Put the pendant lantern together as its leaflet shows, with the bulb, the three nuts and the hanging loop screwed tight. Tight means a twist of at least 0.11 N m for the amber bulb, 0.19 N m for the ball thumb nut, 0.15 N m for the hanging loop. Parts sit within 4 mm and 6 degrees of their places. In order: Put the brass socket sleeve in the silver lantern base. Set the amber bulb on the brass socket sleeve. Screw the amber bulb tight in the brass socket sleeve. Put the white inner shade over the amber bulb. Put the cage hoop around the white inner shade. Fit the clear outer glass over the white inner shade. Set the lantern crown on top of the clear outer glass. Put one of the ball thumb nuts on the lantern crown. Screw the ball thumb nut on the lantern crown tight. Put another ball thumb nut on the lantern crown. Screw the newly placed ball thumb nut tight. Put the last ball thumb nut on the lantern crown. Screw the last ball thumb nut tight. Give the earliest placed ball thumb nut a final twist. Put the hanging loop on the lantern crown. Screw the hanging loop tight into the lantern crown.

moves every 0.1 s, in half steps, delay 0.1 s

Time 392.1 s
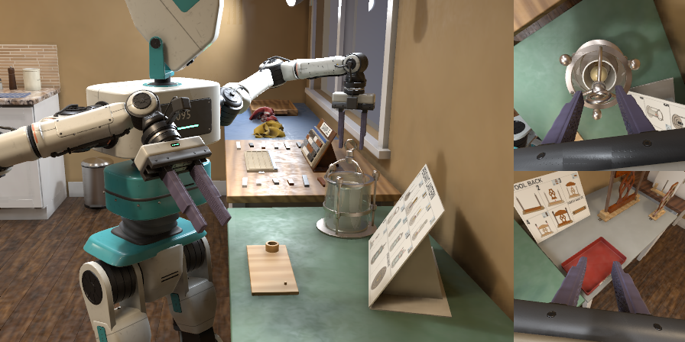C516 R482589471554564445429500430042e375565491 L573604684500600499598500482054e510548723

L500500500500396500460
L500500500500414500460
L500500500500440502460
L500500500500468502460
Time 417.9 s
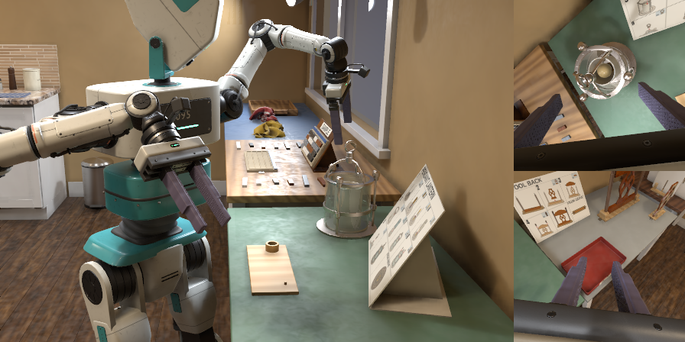C516 R482589471554564445429500430042e375565491 L565589671519594527477531408128e502518709

L491494487489418467500e505496492
L491494487489418467500e510498493
L491494487487420467500e507492489
L491496487487426467500e509496491
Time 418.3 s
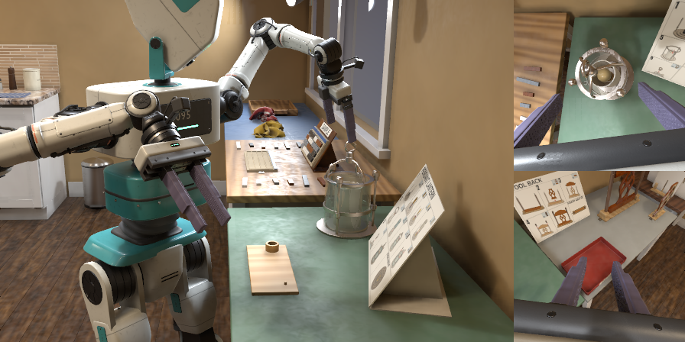C516 R482589471554564445429500430042e375565491 L563587668524591533543521412128e504516707

L493496488490434469500e507494489
L495498492490450477500e505498492
L496496494493468484500e502498496
L498498498497486492500
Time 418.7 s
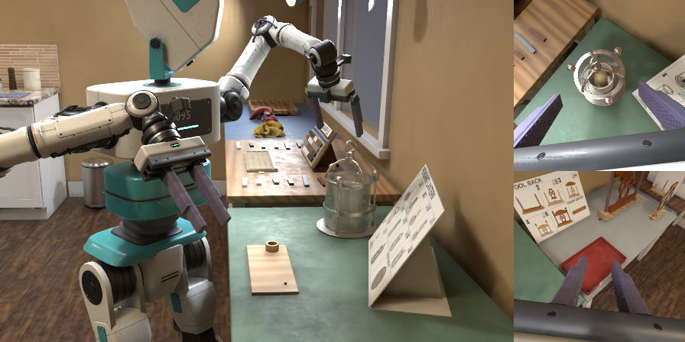C516 R482589471554564445429500430042e375565491 L561586666527589538579502439128e505515705

L500500500500496498500
hold
hold
hold
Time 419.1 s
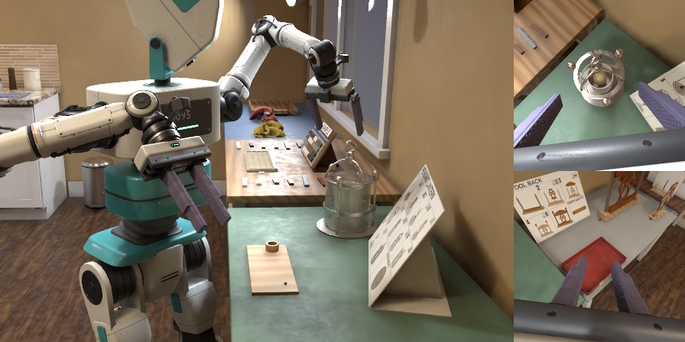C516 R482589471554564445429500430042e375565491 L561586666527588538582500442128e505515704

hold
hold
hold
hold
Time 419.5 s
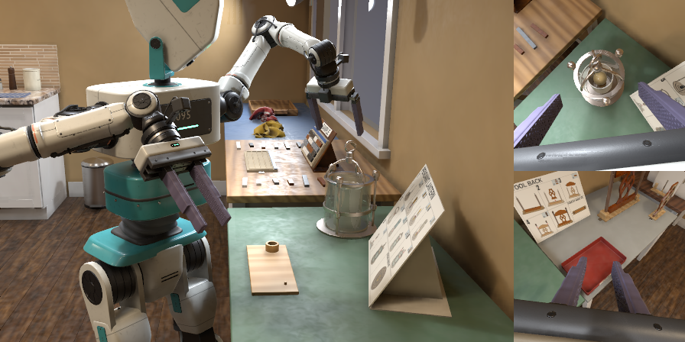C516 R482589471554564445429500430042e375565491 L561586666527588538582500442128e505515704

hold
hold
hold
hold
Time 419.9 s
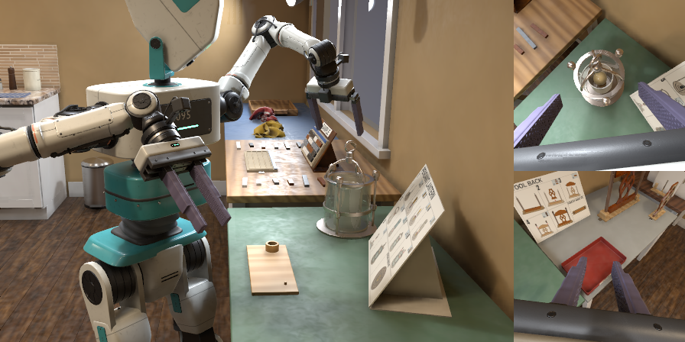C516 R482589471554564445429500430042e375565491 L561586666527588538582500442128e505515704

done
